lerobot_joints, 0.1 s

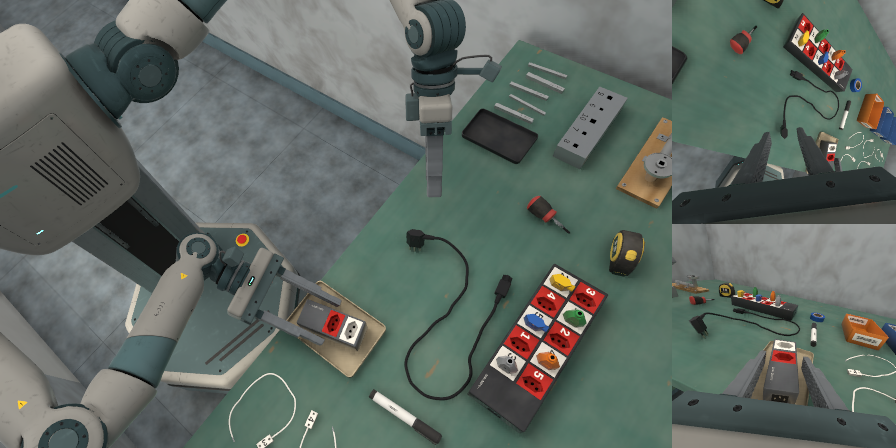R joints 73 -5 -113 115 -1 -94 -76, 520 217 45, 82 41 -39, 44 -90 0, 66. L joints 7 109 -23 113 120 -45 53, 491 514 152, 35 -32 -88, 65 -60 47, 48. Torso joints 646. Camera 799 182 893, -43 18 -88, 63 76 -15
{"right_j1.pos": 72.5, "right_j2.pos": -4.6, "right_j3.pos": -112.8, "right_j4.pos": 115.0, "right_j5.pos": -0.9, "right_j6.pos": -94.1, "right_j7.pos": -76.5, "right_grip.pos": 51, "left_j1.pos": 7.1, "left_j2.pos": 109.2, "left_j3.pos": -22.9, "left_j4.pos": 112.9, "left_j5.pos": 120.2, "left_j6.pos": -44.7, "left_j7.pos": 52.9, "left_grip.pos": 37, "t1.pos": 645.8}

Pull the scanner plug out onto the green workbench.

{"right_j1.pos": 75.5, "right_j2.pos": -4.9, "right_j3.pos": -108.7, "right_j4.pos": 122.8, "right_j5.pos": 3.2, "right_j6.pos": -101.2, "right_j7.pos": -78.3, "right_grip.pos": 51, "left_j1.pos": 7.1, "left_j2.pos": 109.2, "left_j3.pos": -23.0, "left_j4.pos": 112.9, "left_j5.pos": 120.2, "left_j6.pos": -44.7, "left_j7.pos": 52.9, "left_grip.pos": 37, "t1.pos": 645.8}
